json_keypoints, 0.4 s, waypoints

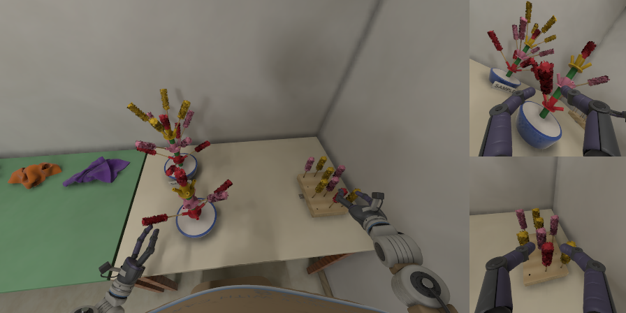R 366 -444 206, 87 -23 -44, -25 -97 0, 40, tips 0 -29 146, 0 28 146. L 322 245 153, 85 -45 26, -51 -62 60, 41, tips 0 29 146, 0 -28 146. Base. Head -6 49. Camera 90 -8 764, 66 -7 -75, -10 -99 0
{"right": {"points": [261.9, -416.9, 258.8, 373.9, -414.9, 206.2, 358.8, -473.3, 206.5], "thumb": [0.0, -28.8, 146.0], "index": [0.0, 28.2, 146.5]}, "left": {"points": [219.9, 298.3, 122.0, 307.0, 225.7, 171.7, 337.9, 263.5, 135.2], "thumb": [0.0, 29.2, 145.9], "index": [0.0, -28.3, 146.2]}, "base": [0.0, 0.0, 0.000], "head": [-0.100, 0.849]}

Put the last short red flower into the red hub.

{"right": {"points": [271.9, -417.9, 238.7, 382.4, -421.5, 186.2, 370.2, -468.7, 186.4], "thumb": [0.0, -24.8, 145.1], "index": [0.0, 22.7, 145.0]}, "left": {"points": [219.8, 298.2, 122.2, 306.9, 225.5, 171.9, 337.9, 263.4, 135.4], "thumb": [0.0, 29.7, 145.8], "index": [0.0, -29.0, 146.1]}, "base": [0.2, 0.1, 0.001], "head": [-0.102, 0.850]}
